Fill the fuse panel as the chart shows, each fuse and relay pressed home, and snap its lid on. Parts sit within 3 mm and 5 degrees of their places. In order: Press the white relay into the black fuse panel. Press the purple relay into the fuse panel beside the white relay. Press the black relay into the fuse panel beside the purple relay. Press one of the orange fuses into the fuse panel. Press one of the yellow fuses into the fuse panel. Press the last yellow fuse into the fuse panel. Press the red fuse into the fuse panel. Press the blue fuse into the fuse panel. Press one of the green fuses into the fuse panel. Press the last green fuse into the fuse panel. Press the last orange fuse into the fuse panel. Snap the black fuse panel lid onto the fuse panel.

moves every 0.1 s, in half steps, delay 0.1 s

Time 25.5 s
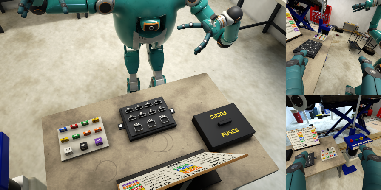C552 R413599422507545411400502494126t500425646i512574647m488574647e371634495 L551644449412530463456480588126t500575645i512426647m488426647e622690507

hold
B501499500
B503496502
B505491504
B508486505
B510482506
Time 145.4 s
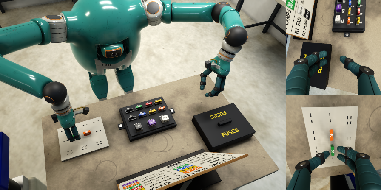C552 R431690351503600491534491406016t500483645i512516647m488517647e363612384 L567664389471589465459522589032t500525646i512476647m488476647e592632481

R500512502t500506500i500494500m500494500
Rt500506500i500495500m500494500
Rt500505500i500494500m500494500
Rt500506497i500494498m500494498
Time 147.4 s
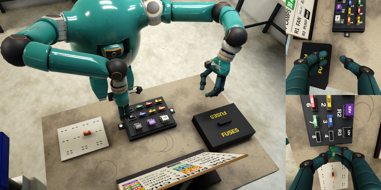C552 R485679369503600491534491406002t500490645i512509646m488509646e412604377 L567664389471589465459522589032t500525646i512476647m488476647e592632481

R521514507
R506504501
hold
hold
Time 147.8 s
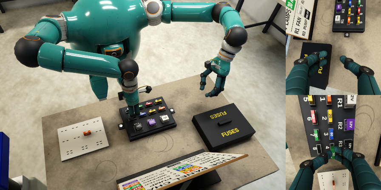C552 R489682371503600491534490406002t500490645i512509646m488509646e415605376 L567664389471589465459522589032t500525646i512476647m488476647e592632481

hold
R500506500498500500500
R502512500498502500500
R502516500
R500518500
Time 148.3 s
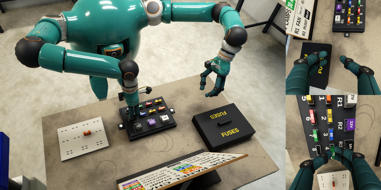C552 R489684370503599490533489406002t500490645i512509646m488509646e415606376 L567664389471589465459522589032t500525646i512476647m488476647e592632481

R500518500
R500518500
R500518500
R500522500
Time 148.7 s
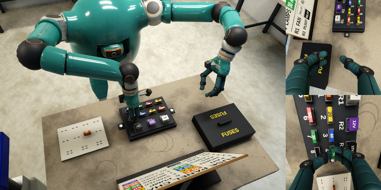C552 R489687371503599490533489406002t500490645i512509646m488509646e416608376 L567664389471589465459522589032t500525646i512476647m488476647e592632481

R500528498
R498530498t500533478i500471483
hold
hold
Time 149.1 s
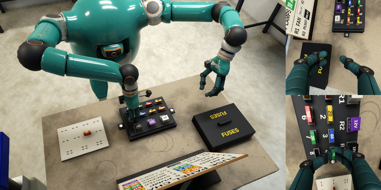C552 R489689371504599489533489406002t500490644i512509646m488509646e416609375 L567664390471589465459522589032t500525646i512476647m488476647e592632481

R500516498
R500508498
R500502498
R500496498
hold
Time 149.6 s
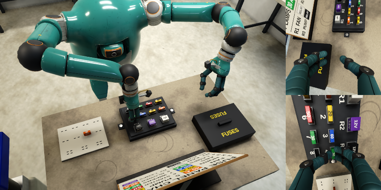C552 R489688371503599490533490406002t500490644i512509646m488509646e416609375 L567664389471589465459522589032t500525646i512476647m488476647e592632481

R500496500
Rt500534477i500472484
hold
Rt500527484i500478489m500478489
R500498500t500510496i500492497m500492497
R500500498t500499500i500501500m500501500
Rt500498500i500502500m500502500
Rt500497499i500503499m500503499
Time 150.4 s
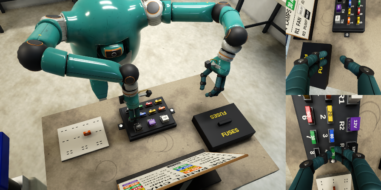C552 R489688370503599490533489406006t500488645i512510647m488511647e416609375 L567664389471589465459522589032t500525646i512476647m488476647e592631481

R500500500t500497499i500504499m500504499
R498496500t500497500i500504500m500504500
R492476497t500495500i500505500m500505500
R477460493t500497501e471474506
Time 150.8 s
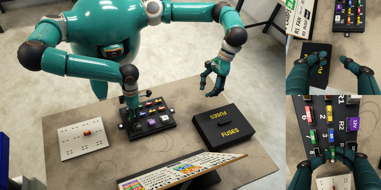C552 R489687370503599490533489406013t500484645i512514646m488515646e415608376 L567664389471589465459522589032t500525646i512476647m488476647e592632481

R447468483e444476503
R418488472e417490499
R403500468e409500500
R401500466e404504504
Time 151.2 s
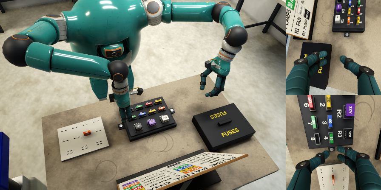C552 R478681367504599490533489406018t500482645i512517646m488517646e404605376 L567664389471589465459522589032t500525646i512476647m488476647e592632481

R401500466e407506510
R403500466502500502500e409506516
R405504466e414506521
R411510469
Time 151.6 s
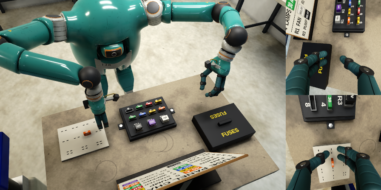C552 R454682358503600491533490406019t500482645i512517646m488517646e378606379 L567664389471589465459522589032t500525646i512476647m488476647e592632481

R439524478
R470534490
R490526497
hold
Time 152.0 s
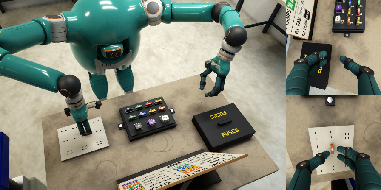C552 R442687355503600491533491406019t500482645i512517646m488517646e371609381 L567664389471589465459522589032t500525646i512476647m488476647e592632481

R500502500
R500502500500498500500
hold
hold
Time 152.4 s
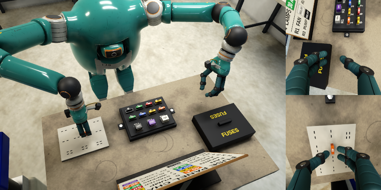C552 R442688355503600491534491406019t500482645i512517646m488517646e371609381 L567664389471589465459522589032t500525646i512476647m488476647e592632481

R500508500
R500518500t500504500i500497500m500497500
R500524500t500505500i500496500m500496500
R500522500500498500500t500505500m500496500
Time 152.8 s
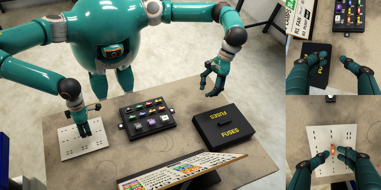C552 R442690355503600491534491406016t500483646i512516646m488516646e372611380 L567664389471589465459522589032t500525646i512476647m488476647e592632481

R500514502t500505500i500496500m500496500
Rt500505500i500496500m500496500
Rt500505500i500496500m500496500
Rt500501500i500501500m500500501
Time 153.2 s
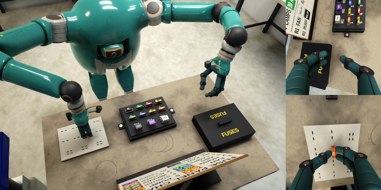C552 R442693355503600491534491407007t500488646i512512647m488512647e372611380 L567664389471589465459522589032t500525646i512476647m488476647e592632481

Rt500514493i500490496m500490496
R500496498t500526484i500479490m500479490
R500472498t500534475i500471484m500471483
R504444501t500533477m500472484
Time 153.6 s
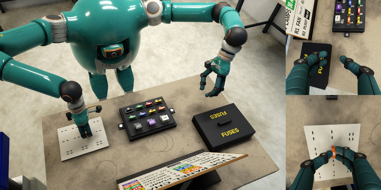C552 R442692355503600491535491407003t500491645i512511646m488511646e372611380 L567664389471589465459522589032t500525646i512476647m488476647e592632481

R529436518m500472484e519466506
R555444535
R579466546
R592490555
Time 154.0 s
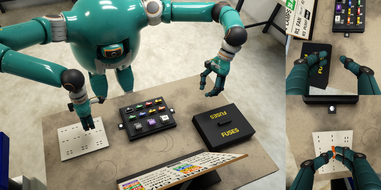C552 R450679360503600491535490407002t500492644i512511646m488511646e379604380 L567664389471589465459522589032t500525646i512476647m488476647e592631481

R596500558500502500500e591486484 L500500500
R598500558e595486490
R596500556e594488496
R590502555500500498500e591494500
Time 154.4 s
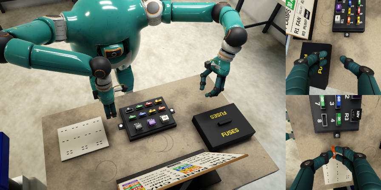C552 R472678372503600491534490406002t500492644i512511646m488511646e400602377 L567664389471589465459522589032t500525646i512476647m488476647e592631481

R570512543e573504501
R546520526e551506502
R520518512
hold
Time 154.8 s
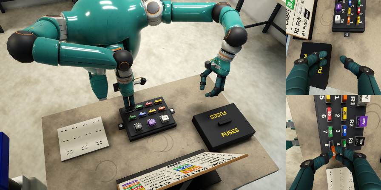C552 R485681380503599490534490406002t500492644i512511646m488511646e412602378 L567664389471589465459522589032t500525646i512476647m488476647e592631481

R500500500
hold
hold
R500500500
hold
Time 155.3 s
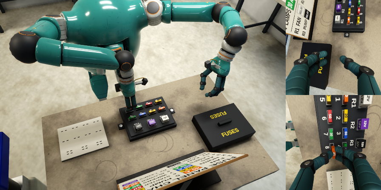C552 R485682380504599490534490406002t500492644i512511646m488511646e412602378 L567664389471589465459522589032t500525646i512476647m488476647e592631481

hold
R500506502500504500500
R498512502500508500500
R498516502500506500500t500531479i500471484m500471484
R500518502
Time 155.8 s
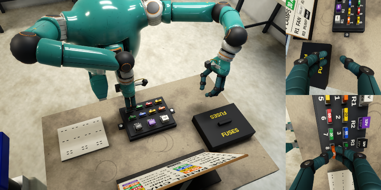C552 R485684381503599490530490405002t500492644i512511646m488511646e413603377 L567664389471589465459522589032t500525646i512476647m488476647e592631481

R500520500
R500518500
R500518500
R500522500
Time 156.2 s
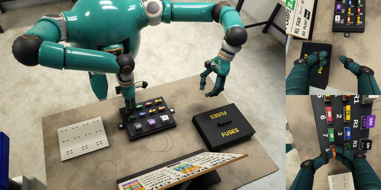C552 R485687381503599490530489405002t500492644i512511646m488511646e414605377 L567664389471589465459522589032t500525646i512476647m488476647e592631481

R498526500
R498526500
R500522500t500532477i500473485m500472485
R500520500
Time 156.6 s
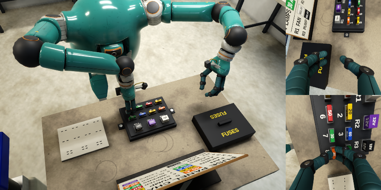C552 R485689381504599489530489405002t500492644i512511646m488511646e414606376 L567664390471589465459522589032t500525646i512476647m488476647e592631481

R500512498
R500504498
R500498500
R500494500
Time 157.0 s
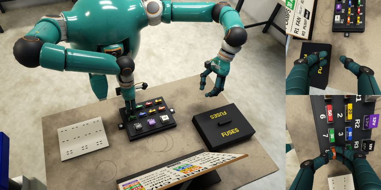C552 R485688381503599490530490405002t500492644i512511646m488511646e414606376 L567664389471589465459521589032t500525646i512476647m488476647e592632481

R500494500
R500494500
hold
R500494500
Rt500526484i500479489m500478489 L502502498
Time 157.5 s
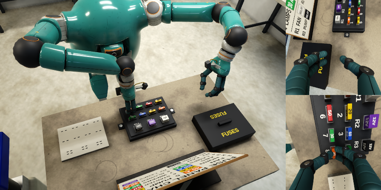C552 R485688381503599490530490405002t500492644i512511646m488511646e414606376 L567664389471589465459522589032t500525646i512476647m488476647e592631481

R500496500t500509496i500492497m500492497 L512506484503500494500
R500498500t500499500i500501500m500501500 L524510469506500485500
Rt500498500i500502500m500502500 L536516449509500477500
Rt500498499i500503500m500503500 L546520436510498470500
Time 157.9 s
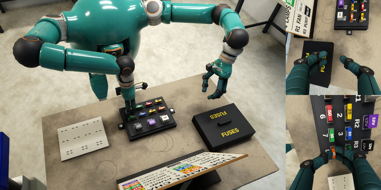C552 R485688381503599490530490405006t500489645i512512646m488513647e414606376 L571665385478592468461522590032t500525646i512476647m488476647e590633472

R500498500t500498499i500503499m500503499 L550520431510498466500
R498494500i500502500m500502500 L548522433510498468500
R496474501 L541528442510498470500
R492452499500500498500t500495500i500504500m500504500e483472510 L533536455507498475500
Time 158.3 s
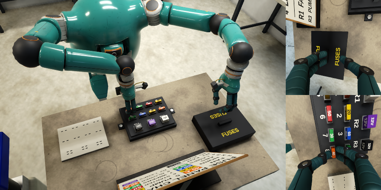C552 R485687381503599490530490405011t500487644i512515646m488516646e413604377 L582670370500597476465522591032t500525646i512476647m488476647e584634454

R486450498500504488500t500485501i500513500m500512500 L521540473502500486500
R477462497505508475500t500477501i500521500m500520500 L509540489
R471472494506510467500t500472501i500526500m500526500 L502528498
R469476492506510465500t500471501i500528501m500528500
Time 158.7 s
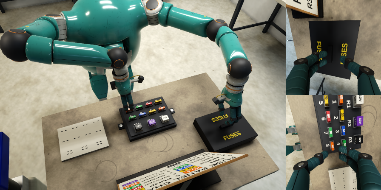C552 R482677380516598491525488404042t500470645i512529646m488529647e398601377 L586679365508597478467523591032t500525646i512476647m488476647e582637451

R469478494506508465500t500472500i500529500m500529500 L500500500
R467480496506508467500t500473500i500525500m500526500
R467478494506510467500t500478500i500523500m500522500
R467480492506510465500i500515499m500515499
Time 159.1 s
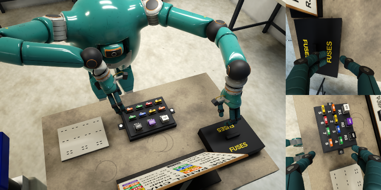C552 R476672379538592493516486402102t500440646i512558647m488559647e381604379 L586679365509597478467524591032t500525646i512476647m488476647e582637451

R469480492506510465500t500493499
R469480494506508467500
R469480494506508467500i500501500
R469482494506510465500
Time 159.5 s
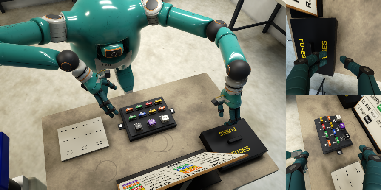C552 R469667377562578493504488401126t500426645i512573646m488574647e357611389 L586679365509597478467524591032t500525646i512476647m488476647e582637451

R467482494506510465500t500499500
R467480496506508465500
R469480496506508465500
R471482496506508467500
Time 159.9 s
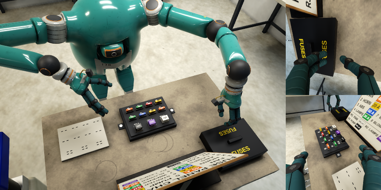C552 R462662376580559490494492401126t500425645i512574647m488574647e342615401 L586679365509597478467524591032t500525646i512476647m488476647e582637451

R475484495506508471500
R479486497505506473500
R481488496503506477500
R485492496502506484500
